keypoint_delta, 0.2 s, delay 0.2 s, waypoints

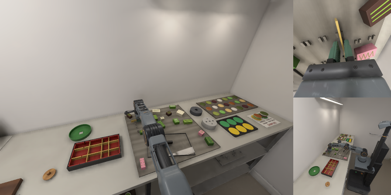R -73 662 731, -6 98 18, -30 -19 93, 15. Base. Head -18 31. Camera 691, 0 51 86, 100 0 0

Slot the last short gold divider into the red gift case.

R501501500495496514504502485 B500500500
